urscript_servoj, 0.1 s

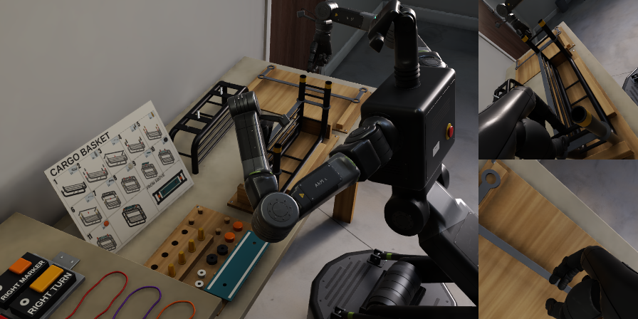R joints 99 57 -85 55 -79 93 -98, 575 -428 102, -9 77 -63, 7 -62 -78, 19, tips 15 30 124, 24 64 126, 6 64 125, -10 41 66, -21 39 59. L joints 65 76 -29 124 117 -83 -31, 366 250 208, 1 -1 -100, -18 98 -1, 1, tips 14 -34 124, 16 -55 126, 7 -45 63, -10 -43 56, -22 -40 53. Torso joints 152. Base. Camera -332 1403 1180, 45 -66 -60, -83 -56 0
servoj([1.7359, 0.9882, -1.4875, 0.9603, -1.3743, 1.6245, -1.7066]) # right
rq_move(204) # right
set_thumb([0.015, 0.030, 0.124]) # right
set_index([0.024, 0.064, 0.126]) # right
set_middle([0.006, 0.064, 0.125]) # right
set_ring([-0.010, 0.041, 0.066]) # right
set_little([-0.021, 0.039, 0.059]) # right
servoj([1.1412, 1.3197, -0.5045, 2.1654, 2.0431, -1.4496, -0.5357]) # left
rq_move(254) # left
set_thumb([0.014, -0.034, 0.124]) # left
set_index([0.016, -0.055, 0.126]) # left
set_middle([0.007, -0.045, 0.063]) # left
set_ring([-0.010, -0.043, 0.056]) # left
set_little([-0.022, -0.040, 0.053]) # left
set_torso([0.152])
set_base([0.000, 0.000, 0.0000])

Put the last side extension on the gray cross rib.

rq_move(205) # right
set_little([-0.022, 0.040, 0.059]) # right
rq_move(247) # left
set_thumb([0.015, -0.032, 0.124]) # left
set_index([0.016, -0.057, 0.126]) # left
set_ring([-0.010, -0.042, 0.056]) # left
set_little([-0.021, -0.040, 0.053]) # left
set_base([0.000, 0.000, -0.0001])
